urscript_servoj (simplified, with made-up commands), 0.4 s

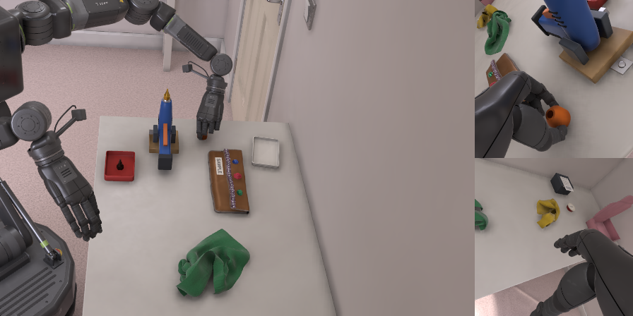R joints 97 28 -71 82 -119 89 -130, 604 -120 302, 0 0 -100, 100 0 0, 96, tips 15 -12 123, 21 106 124, 4 106 125, -13 107 122, -28 104 102. L joints 90 78 -117 63 145 -63 -100, 398 547 17, 0 0 -100, -47 88 0, 14, tips 15 -26 124, 17 -66 125, 6 -44 71, -10 -40 64, -21 -39 57. Torso joints 279. Base. Camera 1340 -702 1316, -40 63 -66, 77 63 13
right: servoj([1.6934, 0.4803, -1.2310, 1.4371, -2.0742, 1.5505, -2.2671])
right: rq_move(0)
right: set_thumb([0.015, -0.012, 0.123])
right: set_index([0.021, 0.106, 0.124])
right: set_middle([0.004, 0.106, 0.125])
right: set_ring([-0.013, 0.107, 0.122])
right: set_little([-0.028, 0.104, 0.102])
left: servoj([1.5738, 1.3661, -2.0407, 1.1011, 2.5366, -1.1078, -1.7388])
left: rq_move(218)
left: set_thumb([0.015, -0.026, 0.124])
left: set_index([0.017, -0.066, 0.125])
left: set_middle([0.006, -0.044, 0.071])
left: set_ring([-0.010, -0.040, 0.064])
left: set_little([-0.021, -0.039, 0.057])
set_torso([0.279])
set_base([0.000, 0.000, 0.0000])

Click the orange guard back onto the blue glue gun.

right: servoj([1.6934, 0.4813, -1.2307, 1.4388, -2.0740, 1.5508, -2.2666])
left: servoj([1.7125, 1.4482, -1.9735, 1.2003, 2.3740, -1.2014, -1.5604])
left: rq_move(255)
left: set_thumb([0.021, -0.069, 0.104])
left: set_index([0.024, -0.023, 0.101])
left: set_middle([0.006, -0.044, 0.066])
left: set_ring([-0.010, -0.040, 0.059])
left: set_little([-0.020, -0.040, 0.054])
